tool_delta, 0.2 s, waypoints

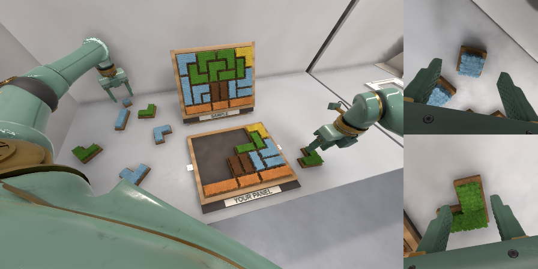R 433 440 252, 0 100 0, 99 0 15, 50. L -396 438 550, 0 100 -1, 77 0 64, 72. Base. Head 26 54. Camera 485, 0 81 58, 100 0 0

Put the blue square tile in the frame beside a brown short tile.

R499501500500500500500 L499501500500501501500 B500500500
